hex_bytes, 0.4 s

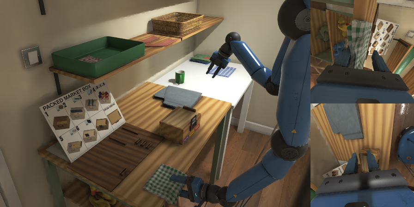R 318 519 1294, -35 91 20, 79 40 -47, 30. L 87 803 743, -83 26 50, -22 -96 14, 61. Base. Camera 815, 0 48 88, 100 0 0

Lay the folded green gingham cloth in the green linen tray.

800800800800800800AEC7C08387D9800800800715800800800
